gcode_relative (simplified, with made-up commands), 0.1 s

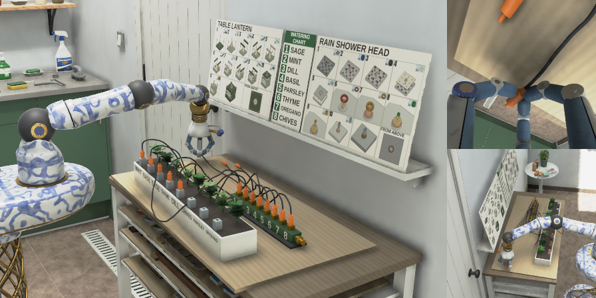R 700 128 888, 4 11 -99, -100 -3 -5, 7, tips 0 -15 132, 7 7 130, -6 7 131. Base. Camera -369 -1752 1623, 51 81 -31, 85 -53 0

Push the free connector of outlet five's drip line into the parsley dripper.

G91 G1 X-0.4 Y-7.2 Z9.1 A-2.6 B-1.3 C1.0 S0.0
